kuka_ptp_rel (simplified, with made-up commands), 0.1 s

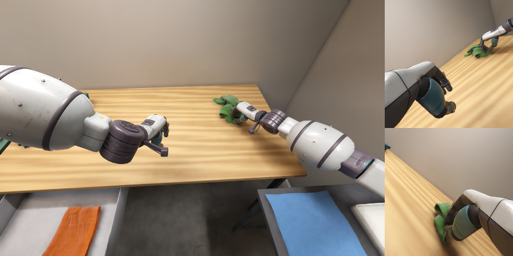R joints 54 52 -58 93 34 -19 29, 797 -242 861, 40 19 -90, 81 39 44, 10, tips 21 43 154, 30 74 155, 6 74 155. L joints -53 135 40 140 16 -65 114, 542 121 994, 20 -4 -98, -97 16 -21, 30, tips 21 -33 153, 30 -83 154, 6 -84 154. Torso joints 525. Base. Head 0 49. Camera 159 0 1498, 66 0 -75, 0 -100 0

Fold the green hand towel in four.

R: PTP_REL {A1 0.01, A2 -0.17, A3 -0.13, A4 -0.42, A5 0.05, A6 0.29, A7 -0.15}
R: GRIP(9.8)
L: GRIP(30.4)
